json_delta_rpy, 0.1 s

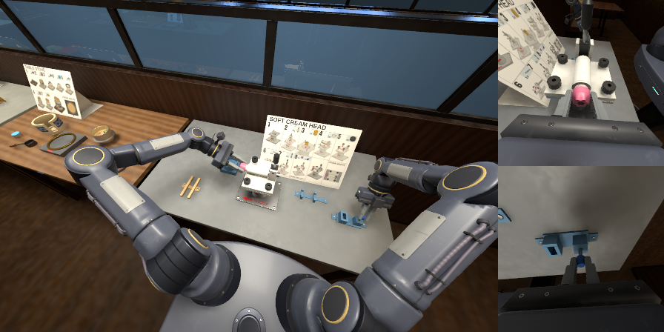R 420 -361 72, -50 0 -87, 0 -100 1, 15. L 452 172 177, 1 -86 -51, -100 -1 0, 34. Base. Camera 45 22 743, 58 17 -79, 28 -96 0

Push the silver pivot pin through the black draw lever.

{"right": {"grip": 0.06}, "left": {"grip": 0.21}}
